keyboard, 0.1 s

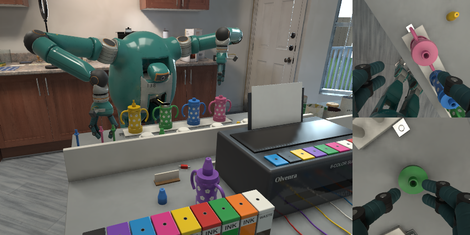R -296 422 937, 0 100 0, -99 0 17, 30, tips 0 -24 145, 12 23 147, -12 23 147. L 235 268 1303, 0 100 -1, -23 -1 -97, 75, tips 0 47 145, 12 -46 147, -12 -45 147. Base. Camera 491, 0 35 94, 100 0 0

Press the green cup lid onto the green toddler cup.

R> f10
